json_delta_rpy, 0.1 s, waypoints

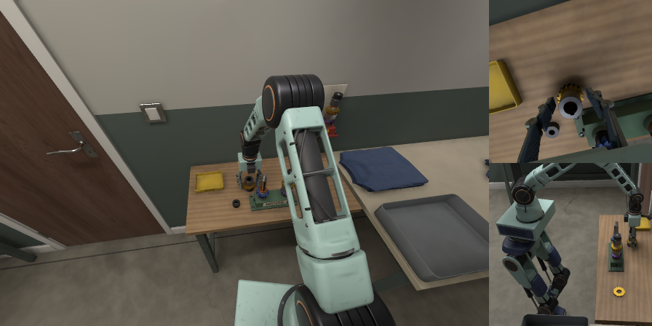R 543 167 44, 0 0 -100, 23 -97 0, 73. Base. Camera 0 142 750, 69 6 -72, 9 -100 0

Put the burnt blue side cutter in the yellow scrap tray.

{"arm": {"position": {"x": -7.2, "y": -6.3, "z": 45.8}, "rotation": {"roll": 0.0, "pitch": -0.2, "yaw": 0.7}}, "base": {"forward": 0.5, "left": 0.1, "turn_left": 0.0}}
